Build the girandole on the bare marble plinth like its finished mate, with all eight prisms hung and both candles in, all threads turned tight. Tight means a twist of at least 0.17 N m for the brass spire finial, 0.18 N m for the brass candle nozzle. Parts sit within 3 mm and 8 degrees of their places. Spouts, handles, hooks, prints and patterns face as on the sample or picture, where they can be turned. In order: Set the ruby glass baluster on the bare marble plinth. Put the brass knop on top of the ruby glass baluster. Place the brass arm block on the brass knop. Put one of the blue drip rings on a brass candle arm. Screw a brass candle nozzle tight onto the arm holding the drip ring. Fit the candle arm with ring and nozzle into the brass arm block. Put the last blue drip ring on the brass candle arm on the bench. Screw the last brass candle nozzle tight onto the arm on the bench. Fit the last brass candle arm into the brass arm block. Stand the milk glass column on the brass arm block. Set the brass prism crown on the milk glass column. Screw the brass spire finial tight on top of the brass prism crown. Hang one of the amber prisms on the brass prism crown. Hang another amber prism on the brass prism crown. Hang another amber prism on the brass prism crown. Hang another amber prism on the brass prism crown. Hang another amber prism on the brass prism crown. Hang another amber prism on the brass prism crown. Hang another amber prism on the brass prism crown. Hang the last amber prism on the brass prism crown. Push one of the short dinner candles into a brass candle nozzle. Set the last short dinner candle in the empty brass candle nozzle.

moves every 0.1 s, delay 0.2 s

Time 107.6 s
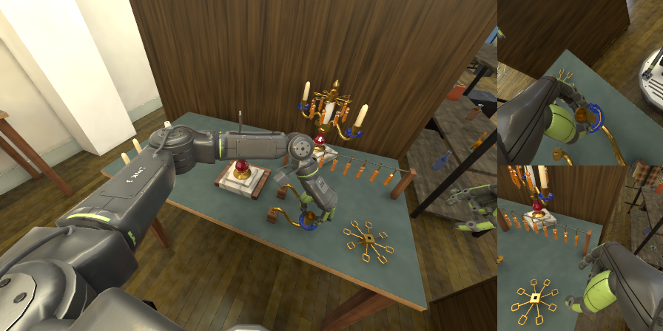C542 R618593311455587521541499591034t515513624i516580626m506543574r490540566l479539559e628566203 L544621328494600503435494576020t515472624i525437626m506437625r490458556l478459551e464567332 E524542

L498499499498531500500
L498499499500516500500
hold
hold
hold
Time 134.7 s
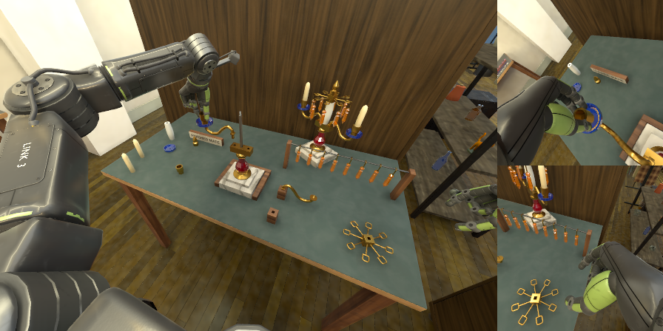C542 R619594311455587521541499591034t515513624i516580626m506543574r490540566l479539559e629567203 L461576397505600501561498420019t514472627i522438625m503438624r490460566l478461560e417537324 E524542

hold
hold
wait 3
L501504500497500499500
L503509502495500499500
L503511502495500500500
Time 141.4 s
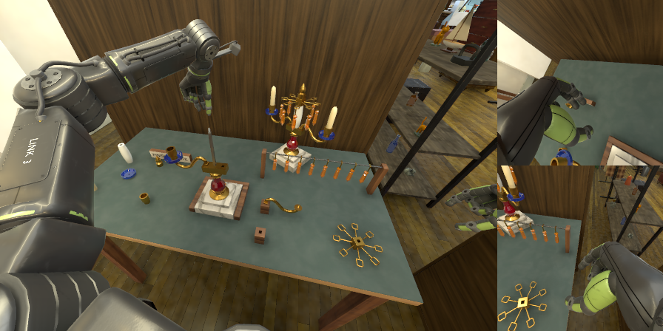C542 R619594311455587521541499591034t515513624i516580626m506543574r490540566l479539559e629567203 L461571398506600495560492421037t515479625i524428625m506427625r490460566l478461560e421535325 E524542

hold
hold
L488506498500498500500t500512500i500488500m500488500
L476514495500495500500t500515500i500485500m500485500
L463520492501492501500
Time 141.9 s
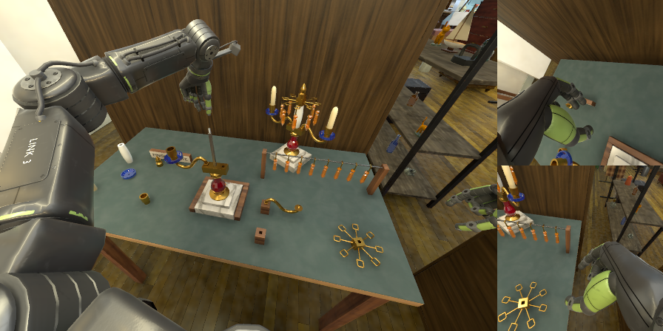C542 R619593311455587521541499591034t515513624i516580626m506543574r490540566l479539559e629567203 L461571398506600495560492421037t515479625i524427625m506427625r490460566l478461560e420535325 E524542

L456524491501491501500
L452527491501490501500
L449528490500489501500
L448529489500488501500e473513483
L448529489501488501500e474511481
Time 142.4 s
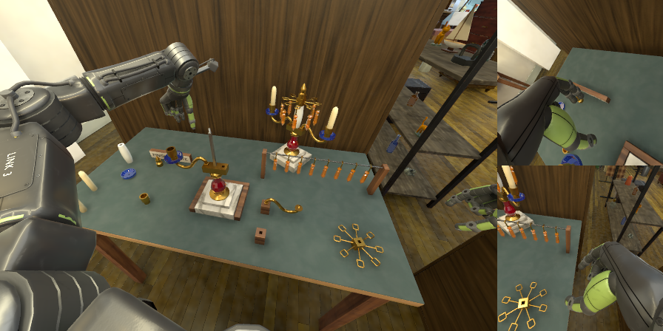C542 R619593311455587521541499591034t515513624i516580626m506543574r490540566l479539559e629567203 L439584394505600497573494432066t515494625i524413625m506413625r490460566l478461560e405543318 E524542

L449529490501489501500
L449529490501489501500
L449529490500489501500
L449528490500488501500
L449529490501488501500
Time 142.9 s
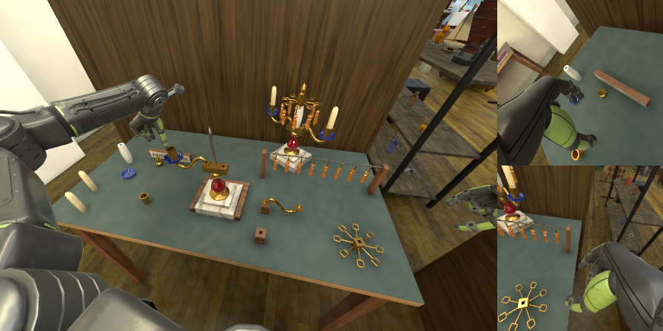C542 R619593311455587521541499591034t515513624i516580626m506543574r490540566l479539559e629567204 L411601389504600499586496449066t515494625i524413625m506412625r490460566l478461560e392550308 E524542

L449530490501489502500
L449530491500489502500
L450530492500489501500
L455529493501490501500
L462527495501491501500
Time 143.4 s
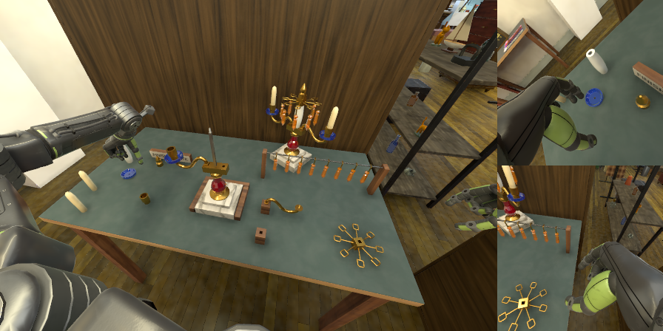C542 R619593312455587521541499591034t515513624i516580626m506543574r490540566l479539559e629567204 L383618384502600500595498469066t515494625i524413625m506412625r490460566l478461560e387555303 E524542

L476523502501494501500e507502512
L490518508
L499509507500499501500
hold
hold
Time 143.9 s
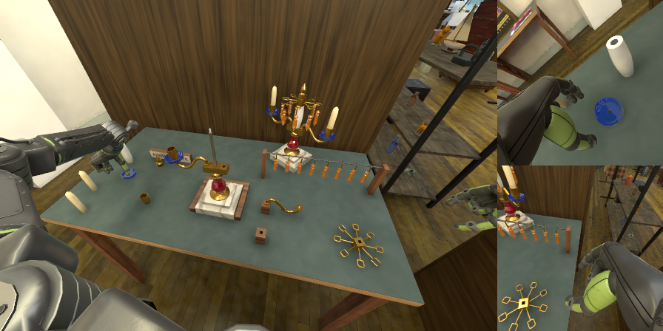C542 R619593312455587521541499591034t515513624i516580626m506543574r490540566l479539559e629567204 L369631385501600501598500479066t515494625i524413625m506412625r490460566l478461560e391557307 E524542

hold
hold
L502502507
L504506515
L504511516
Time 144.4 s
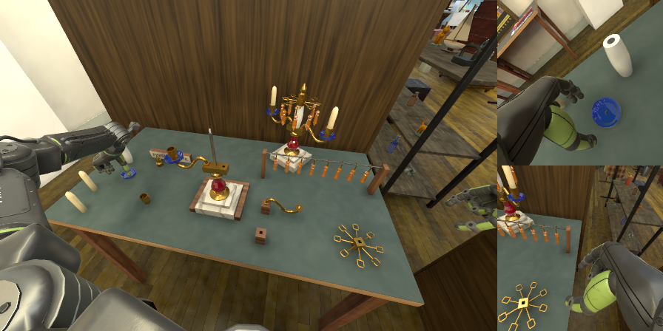C542 R619593312455587521541499591034t515513624i516580626m506543574r490540566l479539559e629567204 L369632387500600500598500480066t515494625i524413625m506412625r490460566l478461560e393558309 E524542

L503514513
L502515507501500500500
L501513502
L500507500
hold
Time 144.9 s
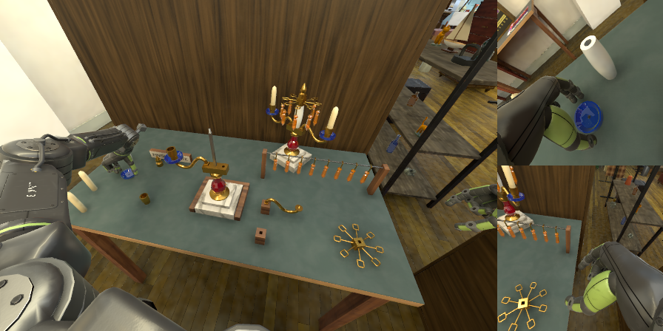C542 R619593311455587521541499591034t515513624i516580626m506543574r490540566l479539559e629567203 L370639392500600501598500480066t515494625i524413625m506412625r490460566l478461560e400562315 E524542

hold
hold
Lt500496500i500505500m500505501
hold
Lt500496500i500505500m500505500
Lt500496500i500505500m500505500
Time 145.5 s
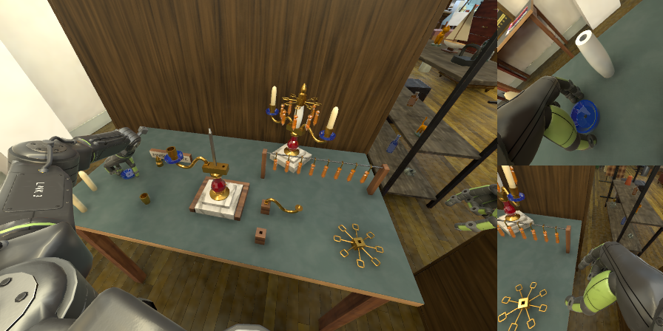C542 R619593312455587521541499591034t515513624i516580626m506543574r490540566l479539559e629567204 L370640393500600501598500480063t515493625i524415625m506413625r490460566l478461560e401563316 E524542

Lt500496500i500505500m500505500
Li500505500m500505500
Lt500501500i499500500m500505500
Lm500505500
Li500499500m500505500
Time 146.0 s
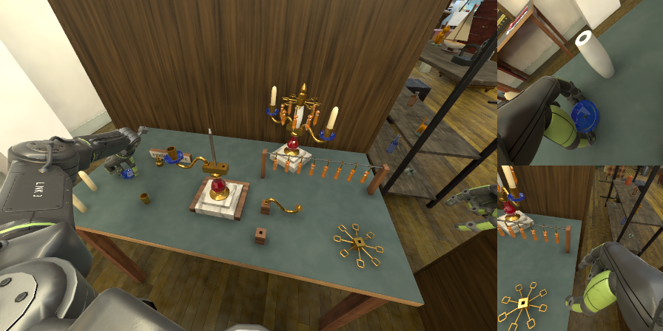C542 R619593312455587521541499591034t515513624i516580626m506543574r490540566l479539559e629567204 L370640393500600501598500480054t515489625i524421625m506420625r490460566l478461560e401563316 E524542

Lm500502500
Lt500493500i500503500r500500499l501500499
Lt501487499i500506499m500504499r500500497l501499498
Lt501484498i499507499m500506498l501500497
Lm500507498r500500497l501500497
Lt501485498i499508499m500509498r500500497l501500497
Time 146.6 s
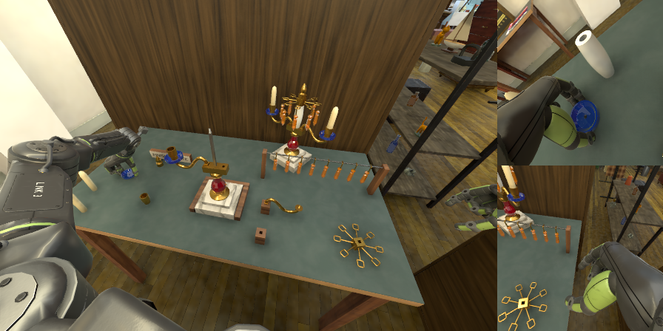C542 R619593312455587521541499591034t515513624i516580626m506543574r490540566l479539559e629567204 L370640393500600501598500480051t515488624i524422625m506422625r490460564l479461558e401563316 E524542

Lr500500497
Lr500500497l500500498
L500497499r500500497l500500498
L501487499
L505474500500501500500m500508499r500499498l500499498
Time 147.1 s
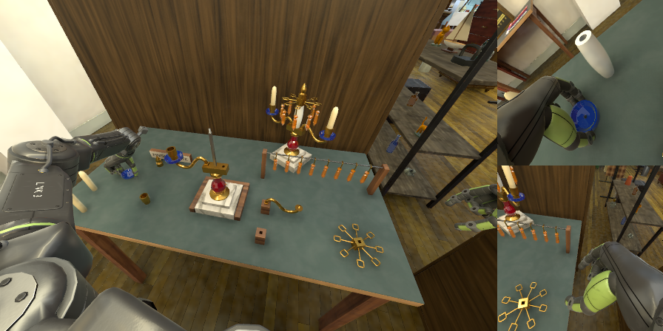C542 R619593312455587521541499591034t515513624i516580626m506543574r490540566l479539559e629567204 L370640393500600501598500480051t515488624i524422625m506423625r490460560l479461554e401563316 E524542

L519467501500503500500
L533466501500504500500
L544467502500505501500t500485498r500499499l500499499
L548468503499506501500e504486502
L551469504499507500500e507486505
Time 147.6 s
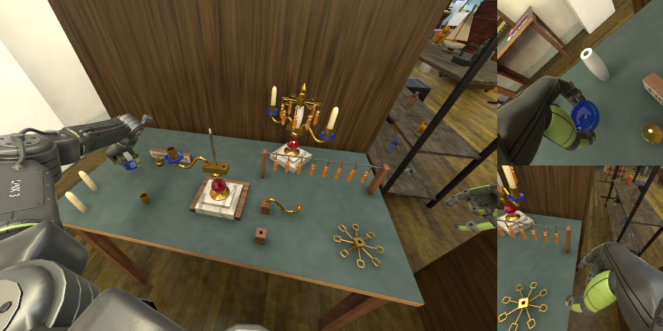C542 R619593311455587521541499591034t515513624i516580626m506543574r490540566l479539559e629567204 L383625394500600501597500474051t515488624i524422625m506423625r490459558l479460552e397556313 E524542

L551469504500507500500r499499499l500499499e509487507
L551470503500507500500
L551470503499507500500
L552472503499507500500
L553472503500507500500
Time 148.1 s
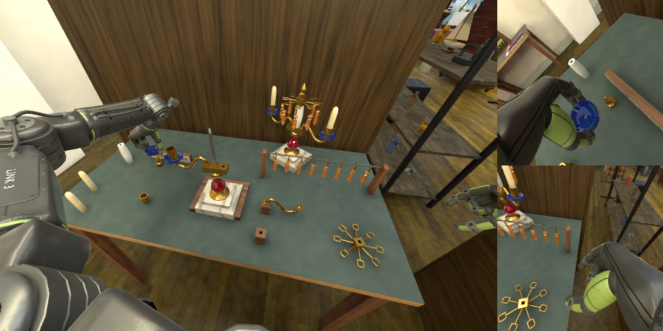C542 R619593311455587521541499591034t515513624i516580626m506543574r490540566l479539559e629567204 L411609396499600500592501462051t515488624i524422625m506423625r490458556l478458551e402549317 E524542

L553473501500507501500e524485514
L553475499499507501500
L554478496499507500500
L555481493500508500500
L555484491500508500500
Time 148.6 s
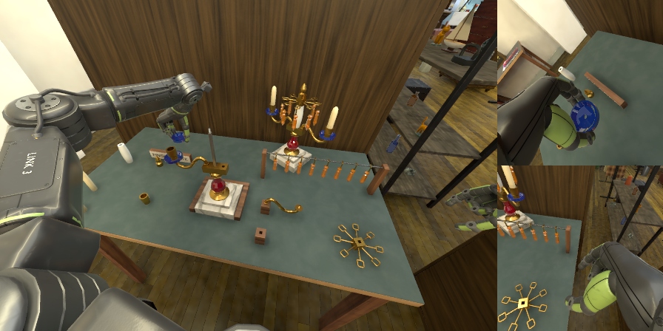C542 R619593311455587521541499591034t515513624i516580626m506543574r490540566l479539559e629567203 L443594396498600499586502449051t515488624i524422625m506423625r490458556l478458551e414543324 E524542

L556487488500508500500e529490510
L556492484500508500500e528490508
L554495481500508501500e529494508
L553499477499508501500e529497507
L552503475499509500500e529497506
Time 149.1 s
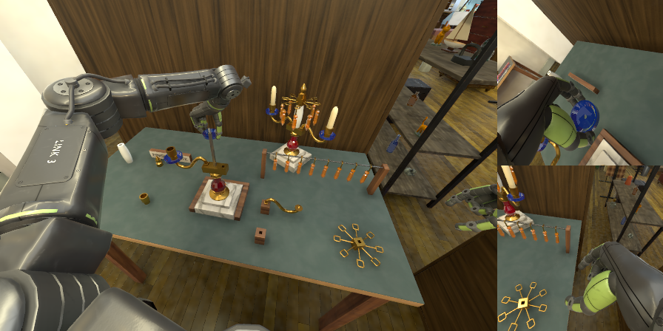C542 R619593311455587521541499591034t515513624i516580626m506543574r490540566l479539559e629567203 L471590390496600500578503437051t515488624i524422625m506423625r490458556l478458551e429538329 E524542

L550506472500508500500
L549510470500508500500
L547514468500508500500
L544515467500508500500e531505503
L543517466500507500500e536498500
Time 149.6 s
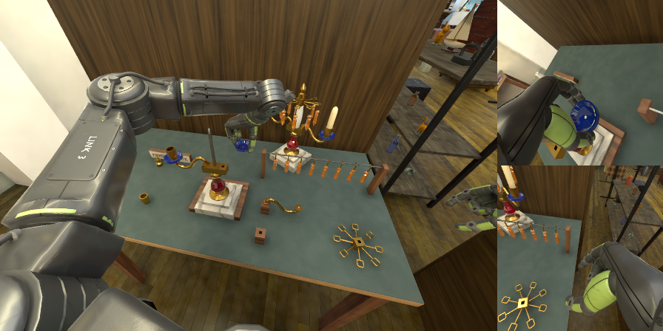C542 R618593311455587521541499591034t515513624i516580626m506543574r490540566l479539559e629567203 L499594374495600500567503426051t515488624i524422625m506423625r490458556l478458551e445539332 E524542

L542518465500507500500e538497498
L542519465500507500500e538503497
L541520466499507500500e539509496
L541521466499507500500e541512494
L540522467500507500500
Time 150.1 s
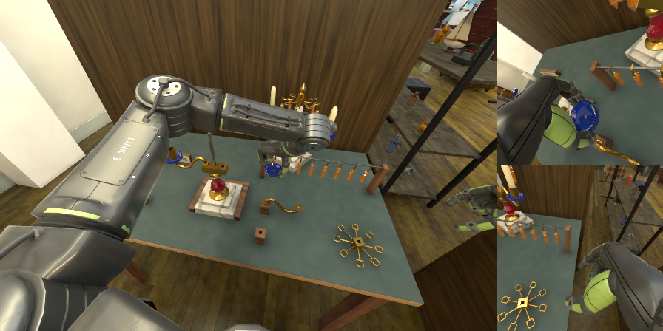C542 R618594311455587521541499591034t515513624i516580626m506543574r490540566l479539559e628567203 L522605356494600501556504417051t515488624i524422625m506423625r490458556l478458551e465540331 E524542

L536523471500507500500
L529524476500505500500
L516524486500503500500
L504523495
L498514499
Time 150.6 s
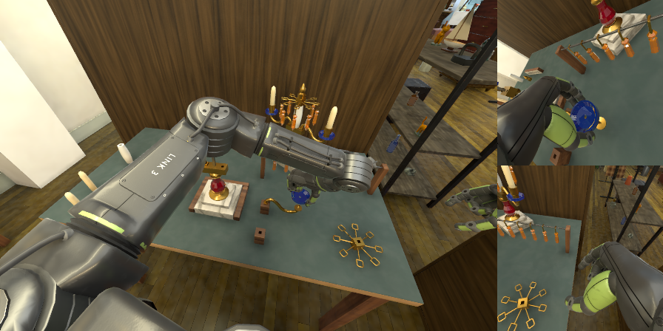C542 R618594311455587521541499591034t515513624i516580626m506543574r490540566l479539559e628567204 L540618342493600502548505412051t515488624i524422625m506423625r490458556l478458551e482549327 E524542

hold
hold
hold
hold
hold
hold
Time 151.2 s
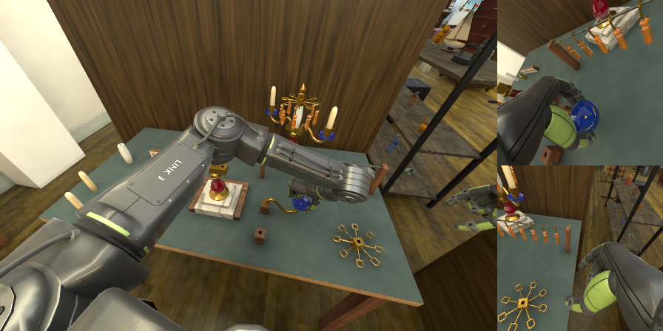C542 R618594311455587521541499591034t515513624i516580626m506543574r490540566l479539559e628567204 L540622342494600501547504412051t515488624i524422625m506423625r490458556l478458551e482552327 E524542

L498499501
hold
L498499500
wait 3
L499501499500500501500
L499503500
L499503500500500501500
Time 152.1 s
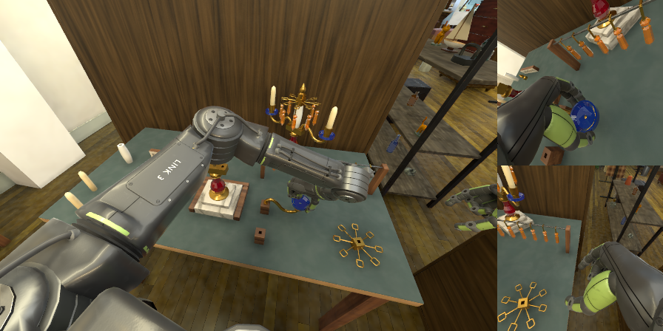C542 R618594311455587521541499591034t515513624i516580626m506543574r490540566l479539559e628567204 L539622342493600502547504412051t515488624i524422625m506423625r490458556l478458551e482552327 E524542

L499503500e504499498
L499504499
L499504499
L499505499
L498504500
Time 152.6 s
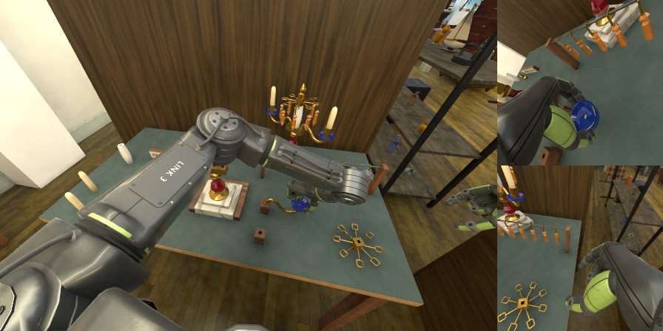C542 R618594311455587521541499591034t515513624i516580626m506543574r490540566l479539559e628567204 L539625342492600501547505412051t515488624i524422625m506423625r490458556l478458551e484553326 E524542

L498504500t500485499m500509498r500499499
L498504500
hold
L499500499
hold
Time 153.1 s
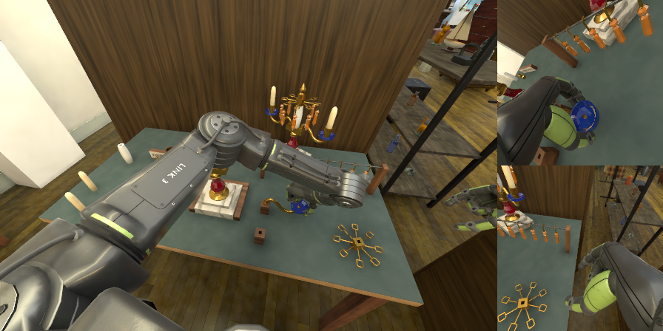C542 R618594311455587521541499591034t515513624i516580626m506543574r490540566l479539559e628567204 L539628343492600501547505412051t515489624i524423625m506423625r490457556l478458551e484554326 E524542

hold
Lt500489499i500505500m500506498
Lt500497500i500501500m500502500
Lt500501500i500499500m500499500
Lt500503500i500497500m500497500
Lt500505500i500494500m500494500r500500501
Lt500505500i500492500m500491500r500501502l500501501
Lt500501500i500495500m500494500r500502506l501502505
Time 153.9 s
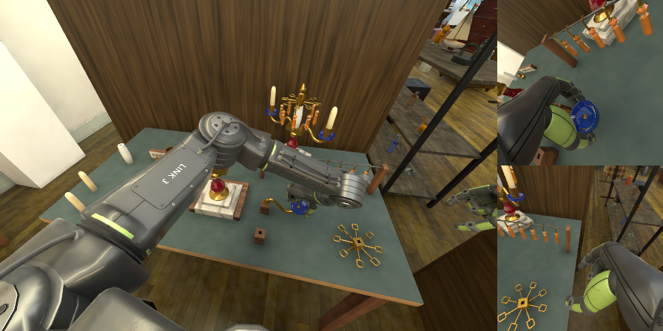C542 R618594311455587521541499591034t515513624i516580626m506543574r490540566l479539559e628567204 L539628342492600501547505412057t515492624i524419625m506419625r490457556l478458551e484554326 E524542

Lm500498500r500501504l501503505
L499496500r500501506l501501506
L499485500r500501505
L498471499l500500503
L496459496500502500500r500500502
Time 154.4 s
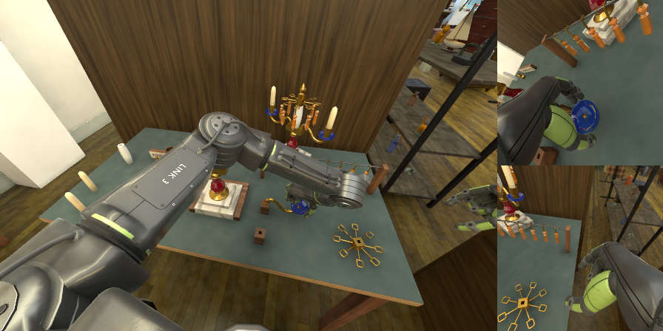C542 R618594311455587521541499591034t515513624i516580626m506543574r490540566l479539559e628567204 L539627342492600501547505412064t515493624i524414625m506414626r490459563l479461557e483553326 E524542

L492451493500505500500r500500501l500500501e487469502
L488447489500507500500e483464501
L486444486500508500500e482457497
L484444484500509500500e480455494
L482445483499511500500e476454491
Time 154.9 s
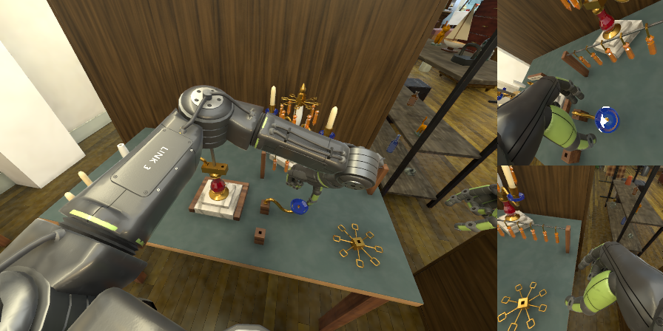C542 R618594311455587521541499591034t515513624i516580626m506543574r490540566l479539559e628567203 L536603339492600502540505409064t515493624i524414625m506414626r490460566l478461559e475535327 E524542

L477448484499513500500e468461492
L471452487500516500500e459471494
L463460491500520500500
L457469496499523500500
L454478501499525500500
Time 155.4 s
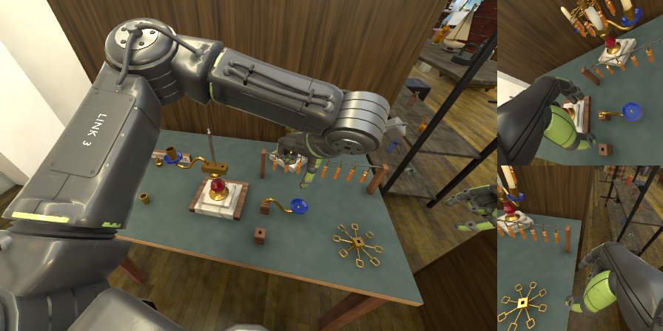C542 R618594312455587521541499591034t515513624i516580626m506543574r490540566l479539559e628567204 L524575331494600504516505401064t515493624i524414625m506414626r490460566l478461559e454517324 E524542

L453486503499525500500
L452492505499525499500
L451495507499526499500
L451498508499526500500e428536473
L451501509499526500500e435539466
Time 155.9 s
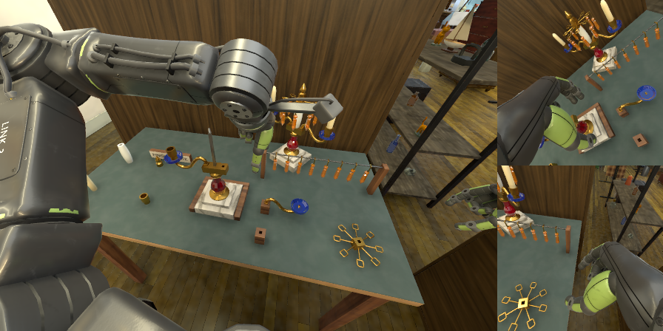C542 R619593312455587521541499591034t515513624i516580626m506543574r490540566l479539559e629567204 L499566332497600505469504405064t515493624i524414625m506414626r490460566l478461559e413527319 E524542

L452503510499526500500e444540462
L451504511500526500500e454539460
L451506511500525500500
L451508512499525501500
L452509512499526501500
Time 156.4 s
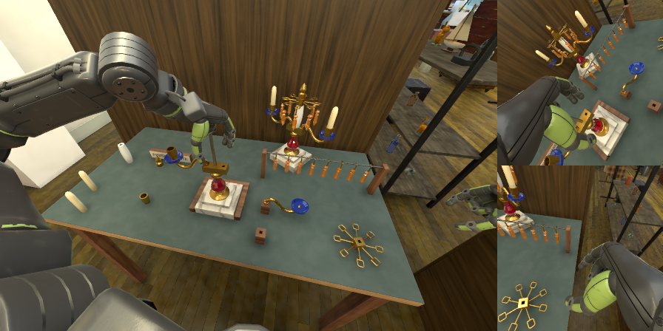C542 R619593312455587521541499591034t515513624i516580626m506543574r490540566l479539559e629567204 L474567338501600505428504431064t515493624i524414625m506414626r490460566l478461559e385548298 E524542

L453509512499526501500
L453511513499526501500
L453512513500526501500
L454513514500526501500
L455515514500526501500
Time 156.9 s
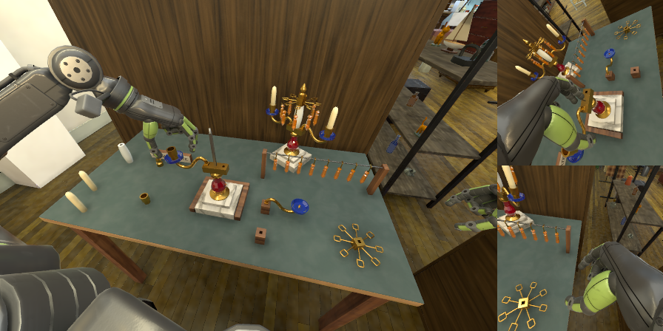C542 R619593312455587521541499591034t515513624i516580626m506543574r490540566l479539559e629567204 L448573345502600502404502471064t515493624i524414625m506414626r490460566l478461559e378555288 E524542

L456518514500526501500
L456520515499525501500
L458524516499525502500
L461530517500524502500
L468538519500521501500
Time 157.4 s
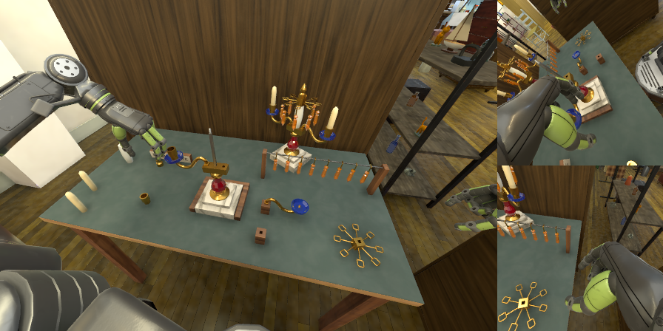C542 R619593312455587521541499591034t515513624i516580626m506543574r490540566l479539559e629567204 L423583353502600500402502518064t515493624i524414625m506414626r490460566l478461559e381554293 E524542

Re500501500 L477545520500517501500e518496526
L488552519501512502500e519499526
L495553517501508502500e520504524
L497551512501505501500
L497544507501504500500
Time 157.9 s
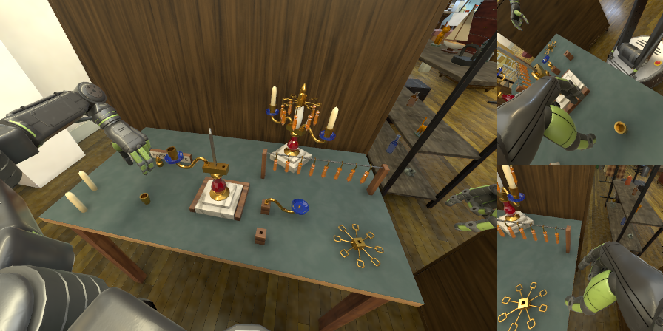C542 R619593312455587521541499591034t515513624i516580626m506543574r490540566l479539559e629567204 L410608363501600499412501548064t515493624i524414625m506414626r490460566l478461559e391553307 E524542

L495534498
L494522492
L495510493
hold
hold
